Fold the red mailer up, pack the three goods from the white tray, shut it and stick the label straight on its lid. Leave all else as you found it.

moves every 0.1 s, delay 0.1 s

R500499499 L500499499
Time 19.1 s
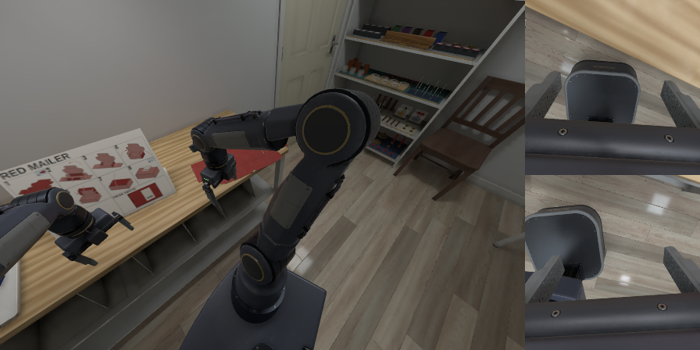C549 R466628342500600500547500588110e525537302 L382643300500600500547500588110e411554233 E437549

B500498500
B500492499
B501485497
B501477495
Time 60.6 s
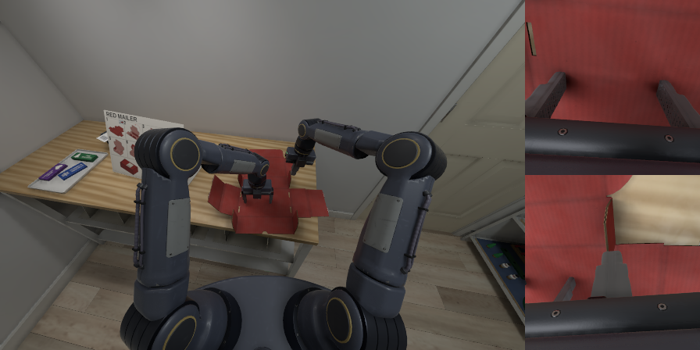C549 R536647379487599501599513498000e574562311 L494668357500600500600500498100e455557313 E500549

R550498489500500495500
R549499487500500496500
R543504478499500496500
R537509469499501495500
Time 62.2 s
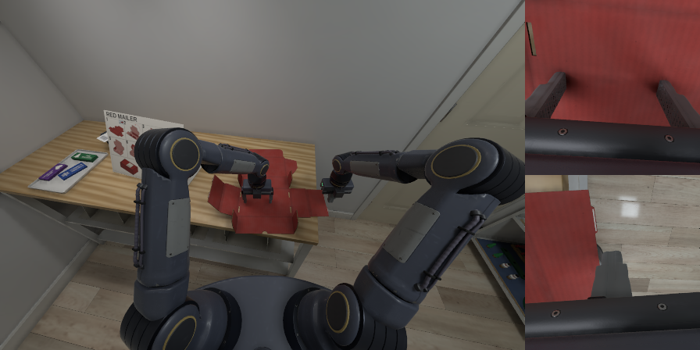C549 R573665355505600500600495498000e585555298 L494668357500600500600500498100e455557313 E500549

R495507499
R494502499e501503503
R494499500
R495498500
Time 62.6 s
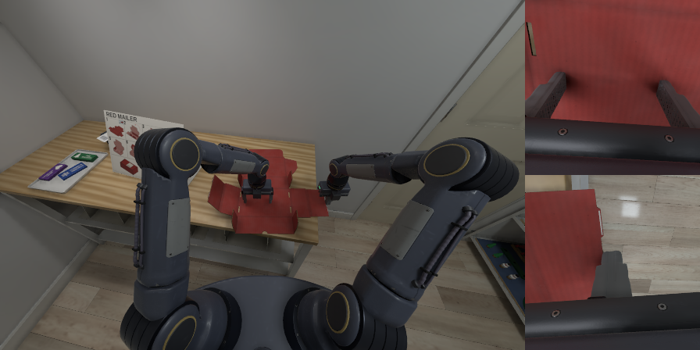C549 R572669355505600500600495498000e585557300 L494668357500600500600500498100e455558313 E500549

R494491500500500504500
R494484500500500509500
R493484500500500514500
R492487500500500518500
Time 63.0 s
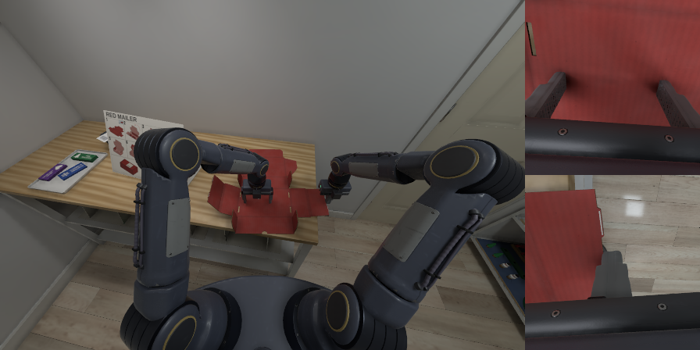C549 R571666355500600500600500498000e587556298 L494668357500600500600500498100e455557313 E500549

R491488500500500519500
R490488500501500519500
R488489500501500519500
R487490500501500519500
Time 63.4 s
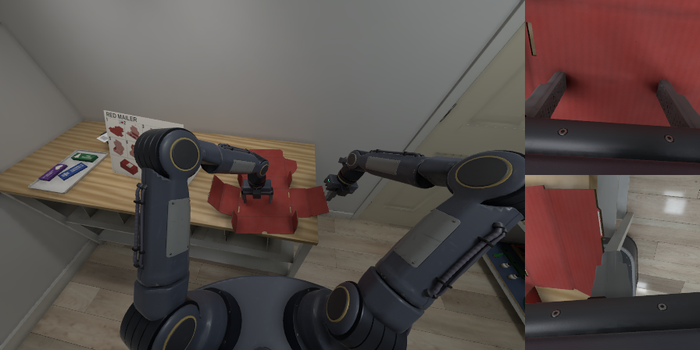C549 R569661355474597500597526498000e595558292 L494668357500600500600500498100e455558313 E500549

R485490500500500519500
R482491500500500519500
R480492500501500519500
R479492500501500518500
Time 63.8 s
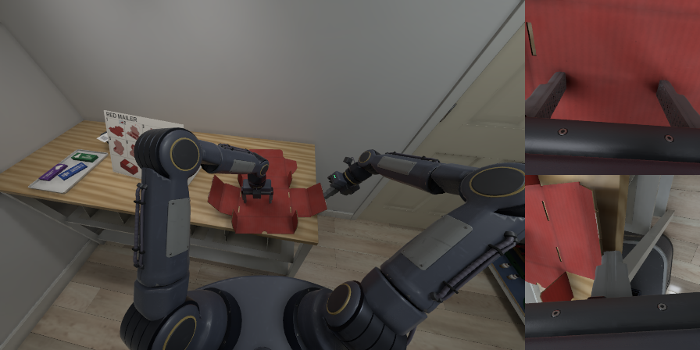C549 R564657355450587501587550498000e602563290 L494668357500600500600500498100e455558313 E500549

R476489500501500511500
R474486499
R473483499500500499500
R474482499500500496500
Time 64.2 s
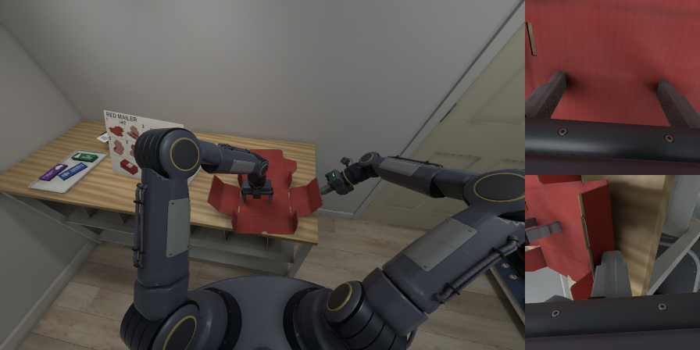C549 R555652356436577502577564499000e604565289 L494668357500600500600500498100e454558313 E500549

R474483499500500493500
R475485499500500492500
R474488499499499491500
R473492499499499490500
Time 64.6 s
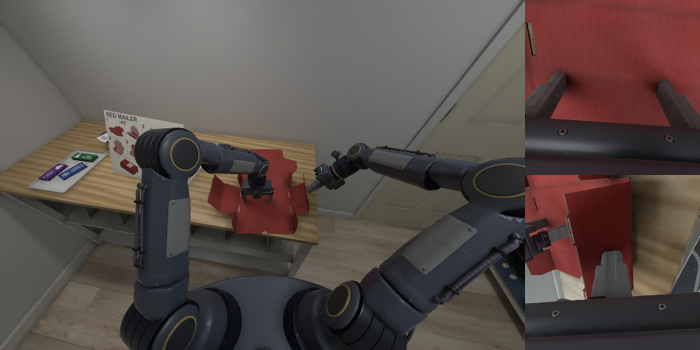C549 R544645356443582502582557498000e597558289 L494668357500600500600500498100e455558313 E500549

R472495499500500490500
R472498499500500490500
R472501500500500490500
R474503500500500490500e481498512
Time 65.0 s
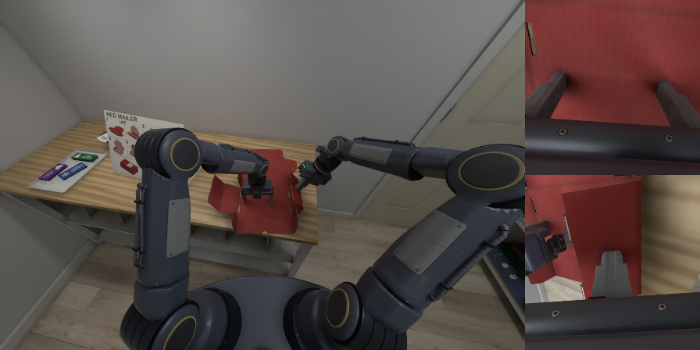C549 R533643356456590501590544498000e588553293 L494668357500600500600500498100e455558313 E500549

R485502500500500494500
R495500499500499498510
R500494499502493498500
R500488499504486496518
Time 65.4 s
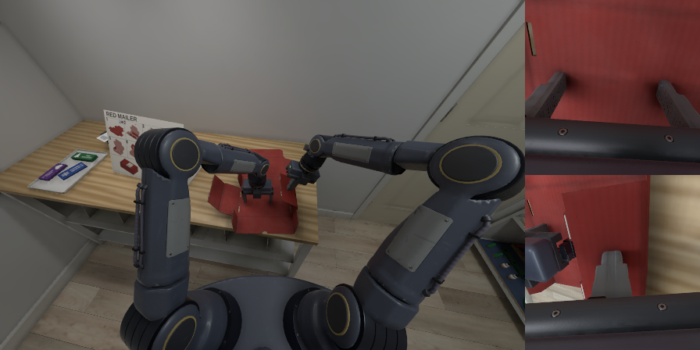C549 R526643356465594501594535498000e583553296 L494668357500600500600500498100e455557313 E500549

R500485499505483495500
R500485500505483495528
R500485500505483495500
R501486499504483495512
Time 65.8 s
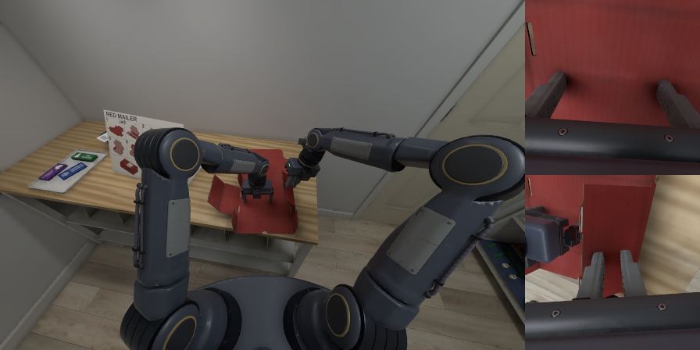C549 R526638356471596500593528522025e581551295 L494668357500600500600500498100e455557313 E500549

R501486499504483495500
R501486498504483496510
R501487497505483496500
R501490496505484495509
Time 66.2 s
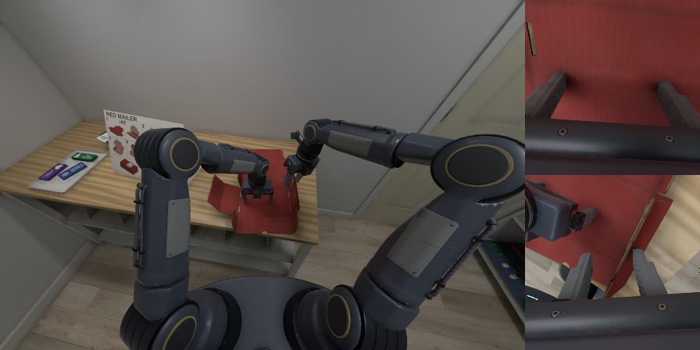C549 R527632356478598499586520547047e580550294 L494668357500600500600500498100e455557313 E500549

R501492494505483495500
R502493493504483495509
R503495491504483495500
R502497490505484495509
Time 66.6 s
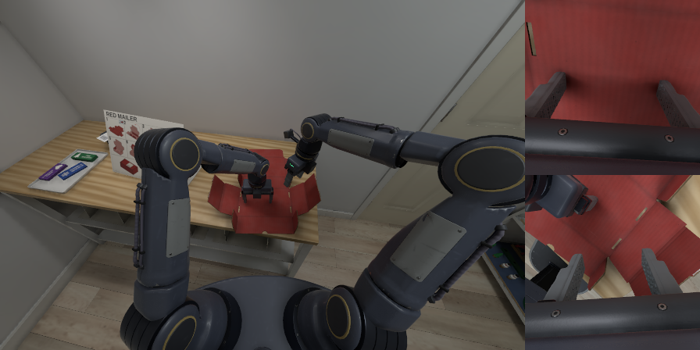C549 R528628354485599501572510569065e580548291 L494668357500600500600500498100e455557313 E500549

R502498488505483495500
R503499487504483495509
R503501486504483496500
R503502486505484496510
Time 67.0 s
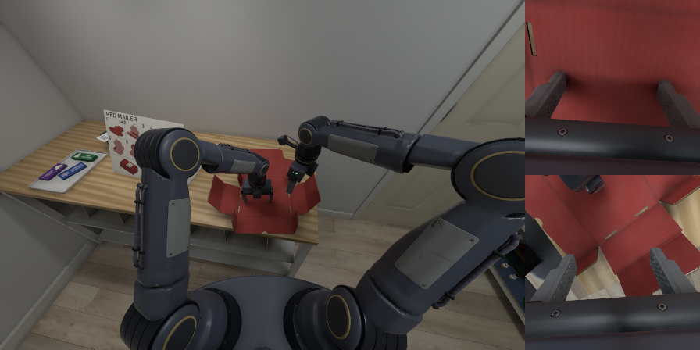C549 R529627349492600505552500585083e580546287 L494668357500600500600500498100e455557313 E500549

R503502485505483495500
R503501486504483495509
R502502487504484495500
R502505487504484495508
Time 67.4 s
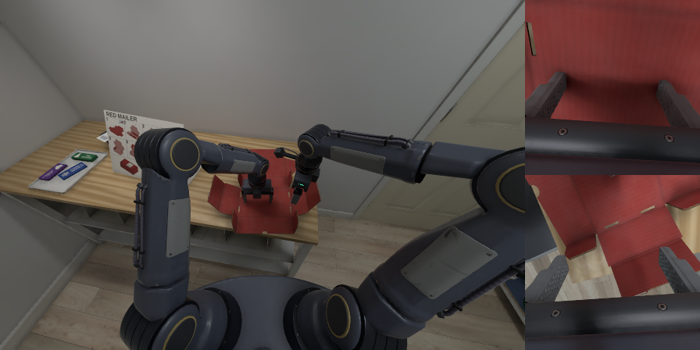C549 R530628343497599511529491595102e581544281 L494668357500600500600500498100e455557313 E500549

R502508486505484496500
R503513486504486497500
R502527486502491498500e504502503
R501542486e503507516
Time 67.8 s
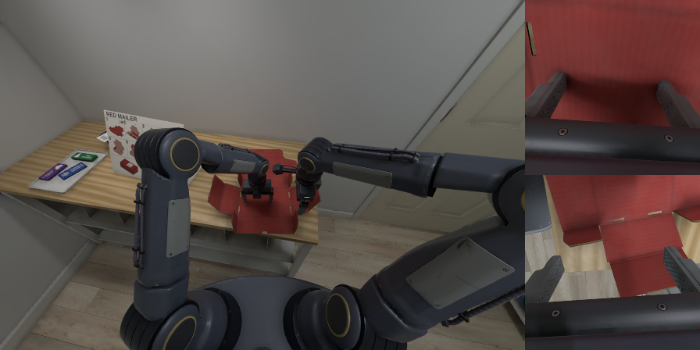C549 R531632337500599517505483598110e581542276 L494668357500600500600500498100e455557313 E500549

R500550487e500510525
R499547489e498511527
R499529492
hold
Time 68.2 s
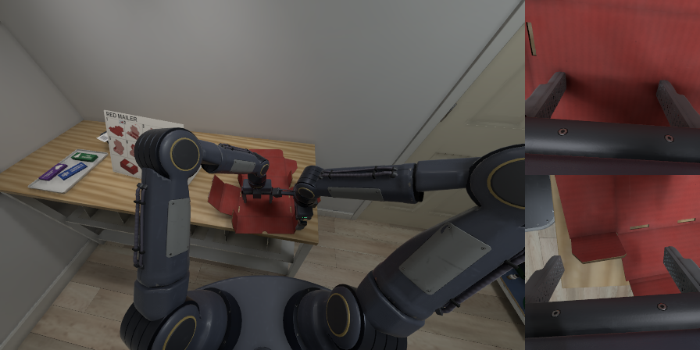C549 R532651332500599517502483599110e581546285 L494668357500600500600500498100e455557313 E500549

R500500499
hold
R500501500
R500509500 L499511499
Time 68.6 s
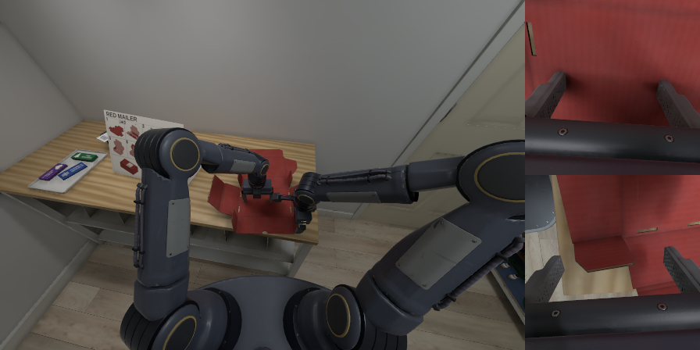C549 R532654331500599517502483598110e581546287 L494668357500600500600500498100e455557313 E500549

R500516501 L499513499
R500514505 L499514499
R500504510
R500493511
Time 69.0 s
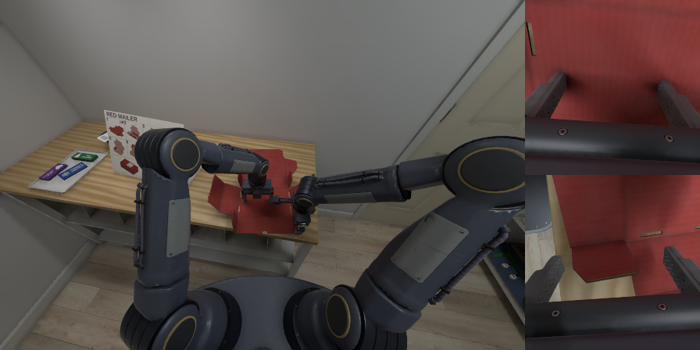C549 R532659333500599517502483598110e581549292 L494668357500600500600500498100e455558314 E500549

R500485511
R500483513
R501484516
R500502499500500500500 L500500500500500500500
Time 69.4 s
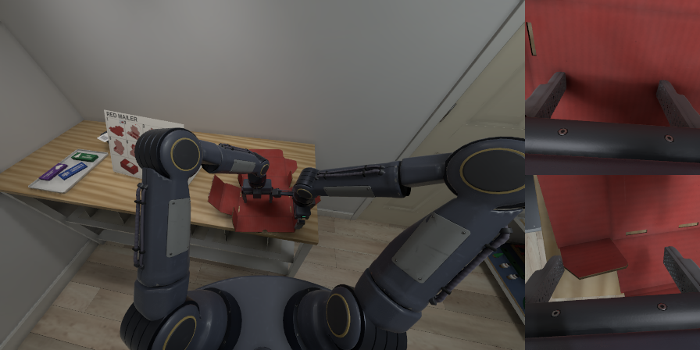C549 R532654337500599516502484599110e581548291 L494668357500600500600500498100e455558314 E500549

L500500500
hold
hold
hold
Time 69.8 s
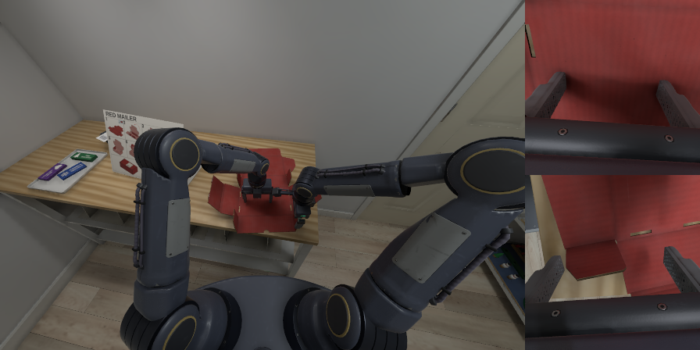C549 R532655336500599516502484599110e581548290 L494667357500600500600500498100e455557313 E500549

R501508495501498499500 L499507499
R502515492501496499500 L499512499
R501511497501497500500 L499513499
R500504504
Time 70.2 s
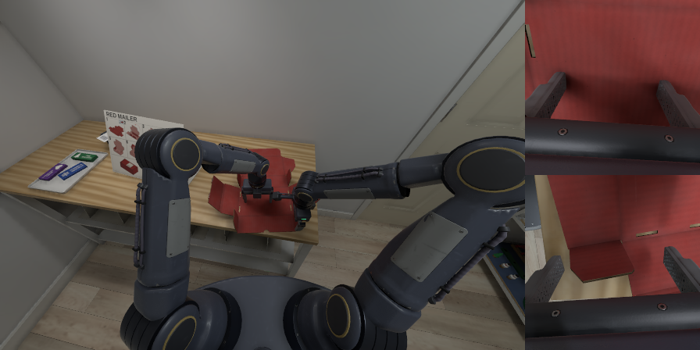C549 R532658335500599517499483599110e581549292 L495668358500600501600500498100e455558313 E500549

R499500505 L499513498
R500500502
hold
hold
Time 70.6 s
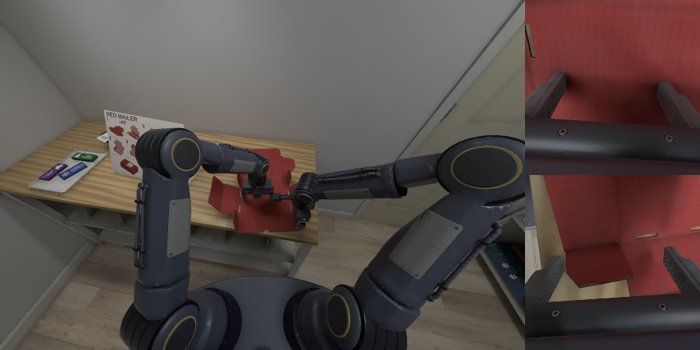C549 R532659336500598518498482598110e581550293 L495668358500600501600500498100e455558314 E500549

hold
R499498502
R499497503
R500496503
R500495503
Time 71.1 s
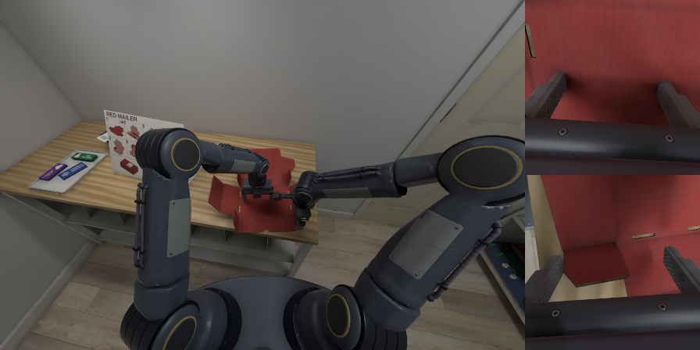C549 R532658337500598518498482598110e581550293 L495668358500600501600500498100e455558314 E500549

R500495503
R500495503
R500495504
R500495505
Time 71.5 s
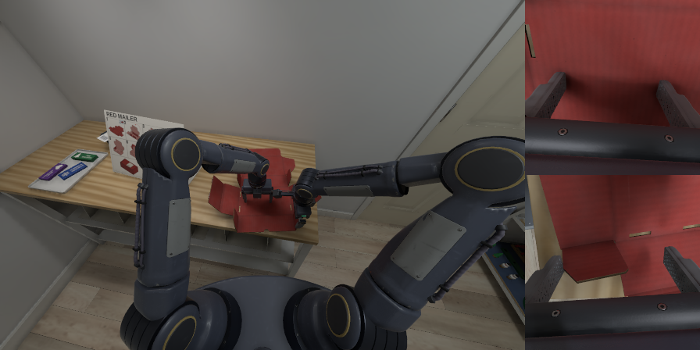C549 R532656338500599517498483599110e581549292 L495668358500600501600500498100e455558314 E500549

R500495505
R500495505
R500495506
R499496506
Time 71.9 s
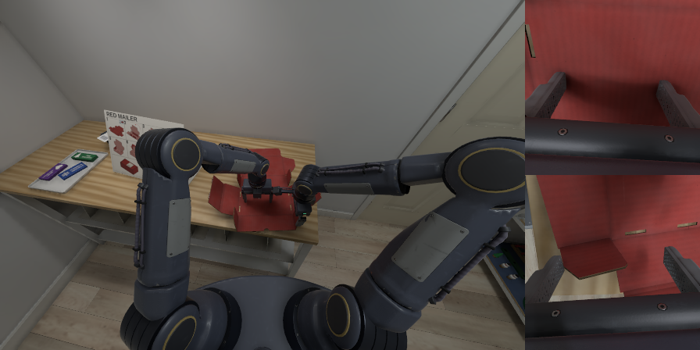C549 R533654339500599517498483599110e582549291 L495668358500600501600500498100e455558314 E500549

R499496507
R499496507
hold
hold
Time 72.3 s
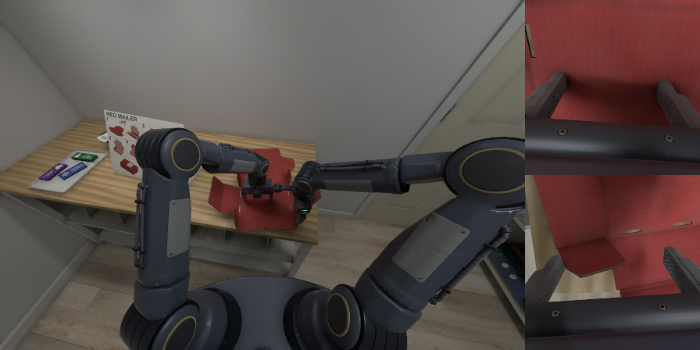C549 R532653340500599516498484599110e582549291 L495668358500600501600500498100e455558314 E500549

hold
R500497507 L499514498
R500494511 L499515498
R500493513
R499494514
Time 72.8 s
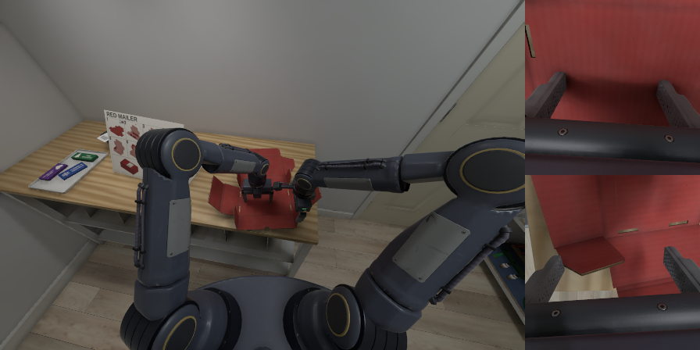C549 R533651342500599516498484599110e582549291 L495668358500600501600500498100e455558314 E500549

R499495515
R499496515
R499497515
R498498515
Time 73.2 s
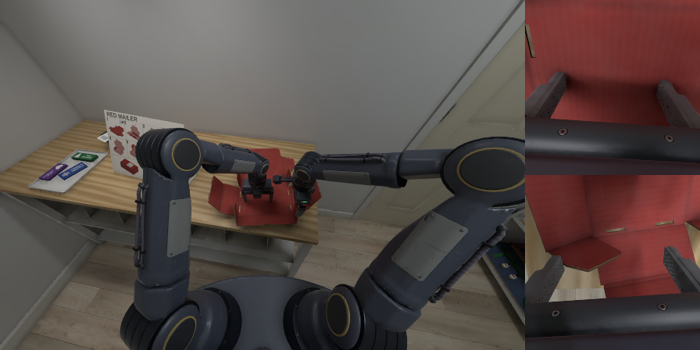C549 R532648346500599516498484599110e582550293 L495668358500600501600500498100e455558314 E500549

R498498515
R498500515
R498501517502500500500
R498502520
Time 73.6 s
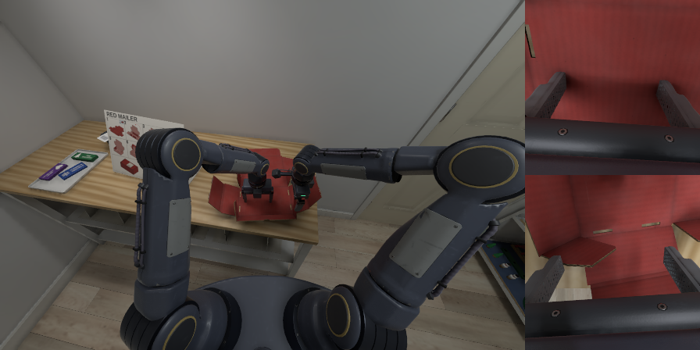C549 R532647351500599516498484599110e581551295 L495668358500600501600500498100e455558314 E500549

R498505521501500500500
R498507521501500500500
R498509520501500500500
R499510519501500500500
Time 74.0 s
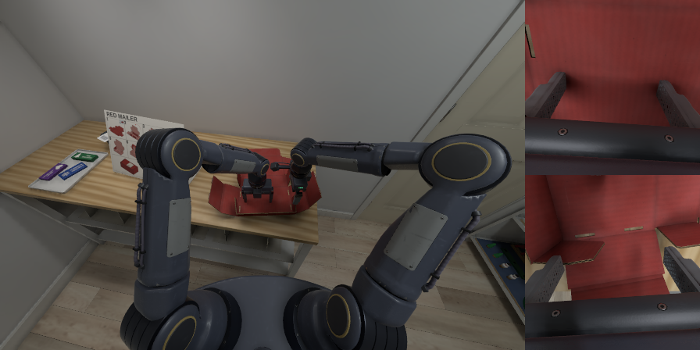C549 R531647359500599514498486599110e580554301 L495668358500600501600500498100e455558314 E500549

R499513517501500500500
R499514515
R500511509
R500509506
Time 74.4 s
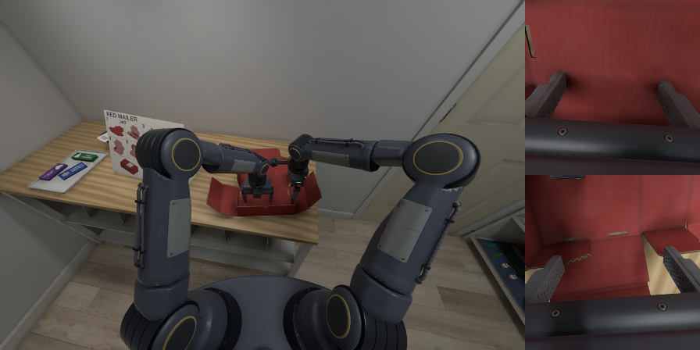C549 R531650365500599512497488599110e579559306 L495668358500600501600500498100e455558314 E500549

hold
R501506507503501500500
R505492514496501500500e501508507
R507477523490501499500e497515516
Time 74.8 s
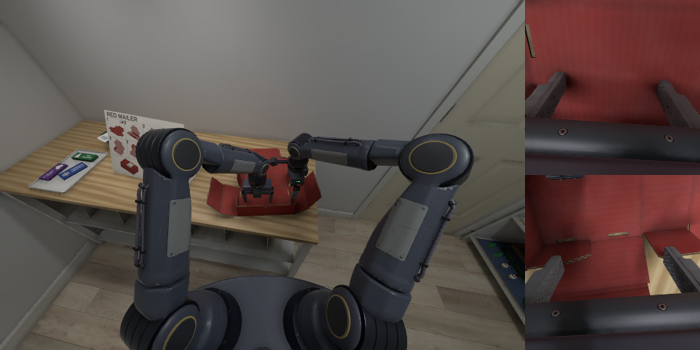C548 R531650366500600509497491600110e579560308 L495668358500600501600500498100e455558314 E500549

R503480530487500499500e486523527
R497491536486500500500
R495511531488500500500
R496532519493500500500
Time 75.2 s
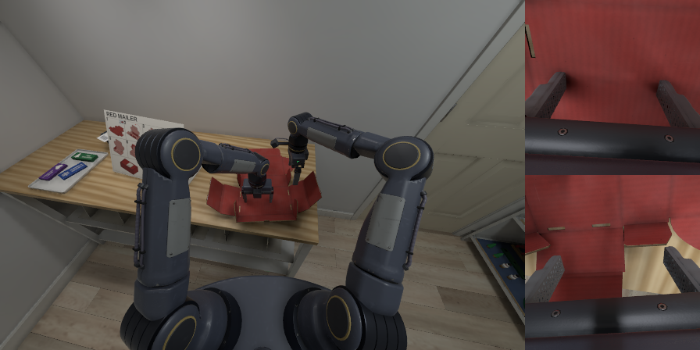C549 R532643378500599490498510599110e573570319 L495668358500600501600500498100e455558314 E500549

R499535508497500499500
R500519503
hold
hold
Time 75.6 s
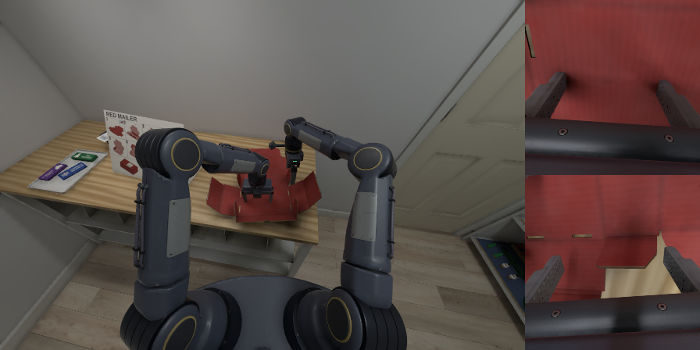C549 R531654383501598482498518598110e568580326 L495668358500600501600500498100e455558313 E500549

hold
R500509500
R500517499
R500514494
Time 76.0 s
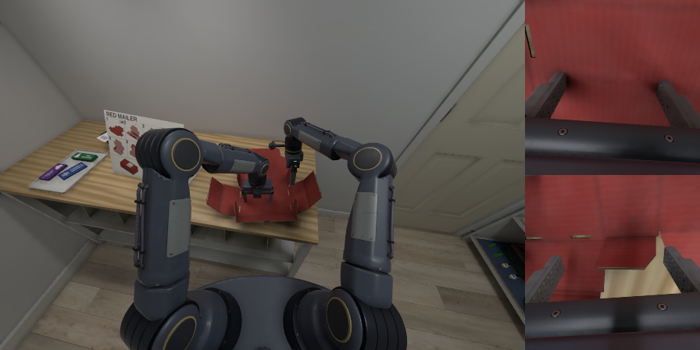C549 R531655383501599483498517599110e568581327 L495668358500600501600500498100e455558313 E500549

R500505491
R500498492
R500495493
R500494493
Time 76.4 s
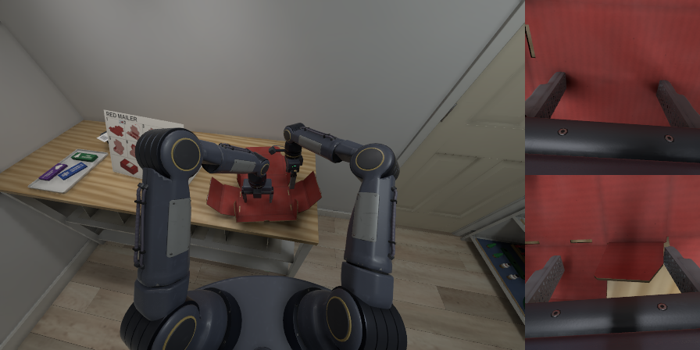C549 R531659381501599484498516599110e569580326 L495668358500600500600500498100e455558313 E500549

R500494494
R500494493
R500494492
R500495492
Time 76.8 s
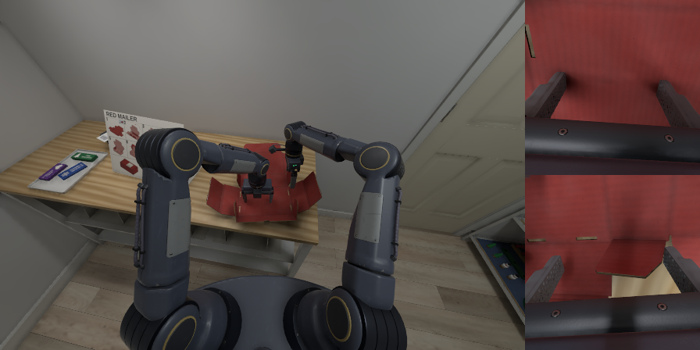C549 R532656380501599485498515599110e570578324 L495668357500600500600500498100e455558313 E500549

R500496491
R500496490
R500496490
R500495487
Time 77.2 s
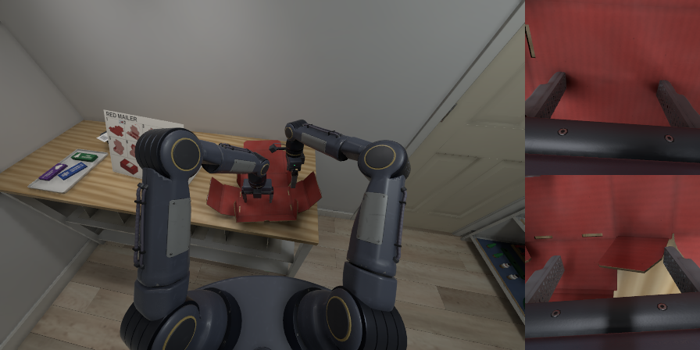C549 R532653378501599486498515599110e571575322 L495668357500600500600500498100e455558313 E500549

R500494484
R501494483
R501496482
R500497481
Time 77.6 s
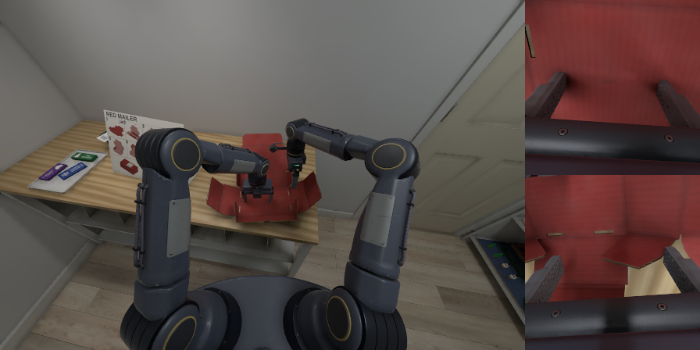C549 R532650374501599486498514599110e573571319 L495668358500600501600500498100e455558313 E500549

R499498481
R499499481
R499500481
R499501479496499500500e507498495
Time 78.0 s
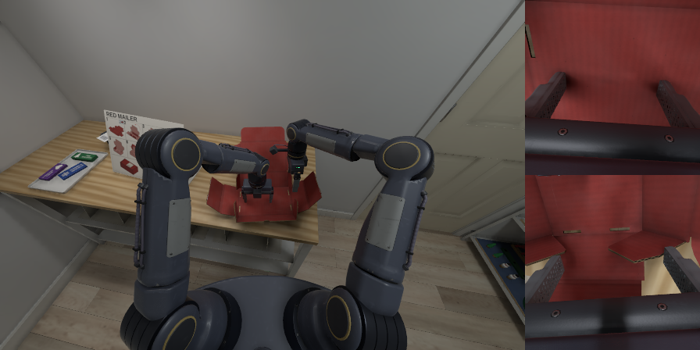C549 R532647368501599486498514599110e575567316 L495668358500600501600500498100e455558313 E500549

R499502478495499500500
R499503477495500500500
R499505478495500500500
R499506479495500500500
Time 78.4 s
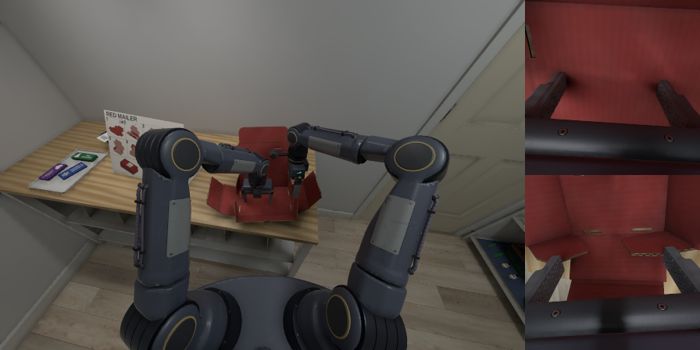C549 R531647360501599483498517599110e578565313 L495668358500600501600500498100e455558314 E500549

R500507480495500500500
R501506483494498500500
R502504485494496500500
R501506489498496500500
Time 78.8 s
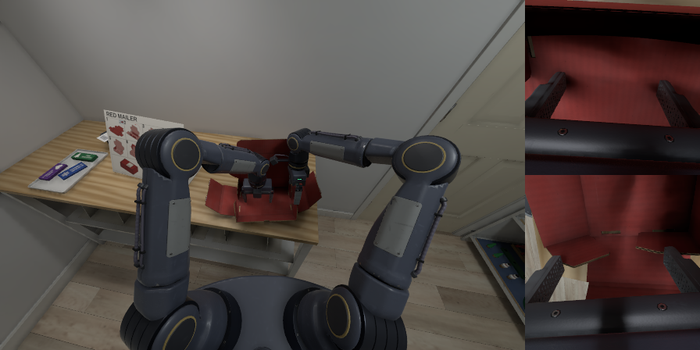C549 R531648354501598480497520598110e579563311 L495668358500600501600500498100e455558314 E500549

R501508492502497500500
R500510494504498500500
R500509496504499500494
R500506501502499501500
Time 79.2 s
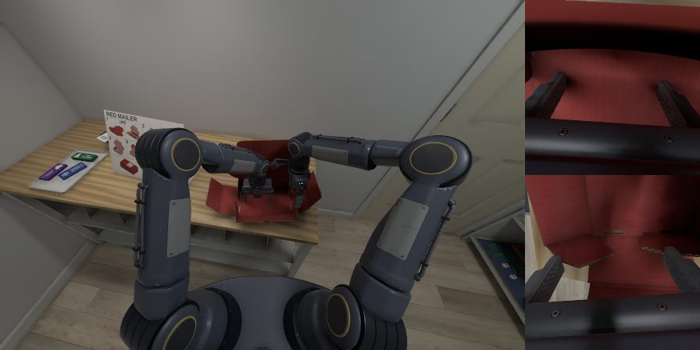C549 R532649352502599487493514599110e580561308 L495668358500600501600500498100e455558314 E500549

R500505507502499501493
R500504511503500500500
R499504512505501500497
R499506511505501500500
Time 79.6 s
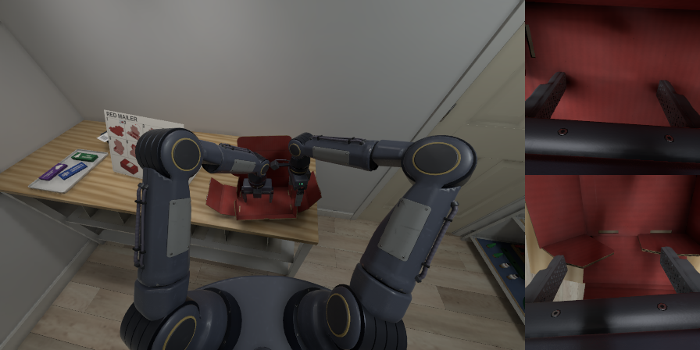C549 R532649354501600490492510599102e580560307 L495668358500600501600500498100e455558314 E500549

R499507509505501501500
R500507508504501501500
R500508507503502500500
R500508505
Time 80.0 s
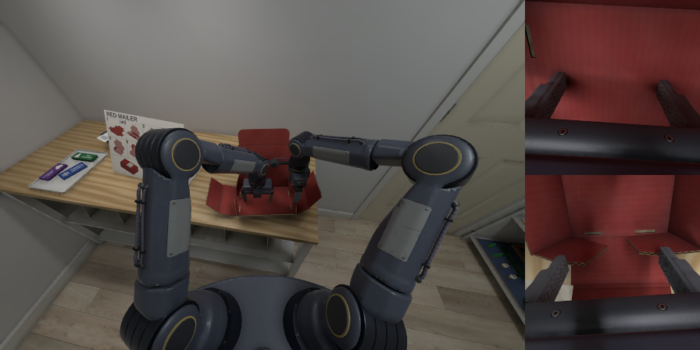C549 R531648358500600497494503600100e580560307 L495668358500600501600500498100e455558314 E500549

R500508502501501500500
hold
hold
L498492498499500500473
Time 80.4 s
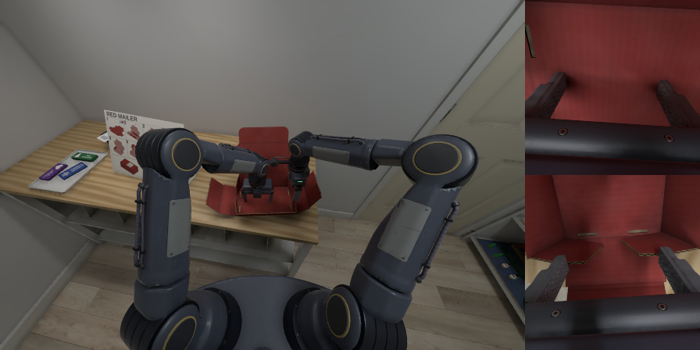C549 R531648360500600500495500600100e580560307 L495668358500600501600500498100e455558314 E500549

L494469498499500499461
L484454499501500493500
L472456498501500488460
L464459499500499485465
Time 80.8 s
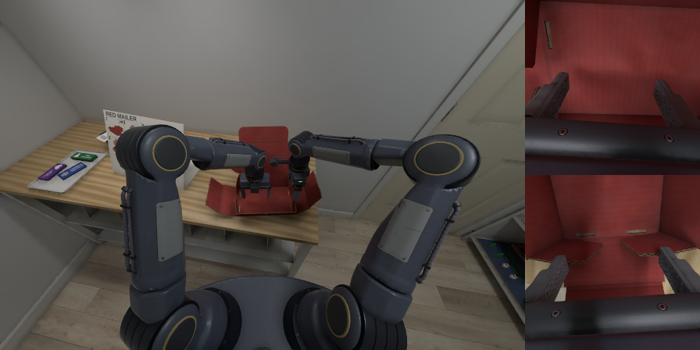C549 R531648359500600501495499600100e580559306 L491657357504600500600496498086e449552308 E500549

L461463499500499485469
L461465499500499485500
L459466499500499485488
L456474498500500484500
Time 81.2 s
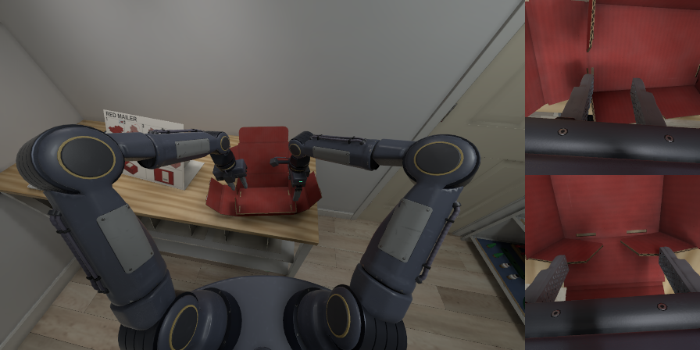C549 R531648359500600501495499600100e580559306 L475640357526597501597474500041e428546295 E500549

L452482498500500484490
L451493498500499485500
L450502498500499485489
L451511498500499484500
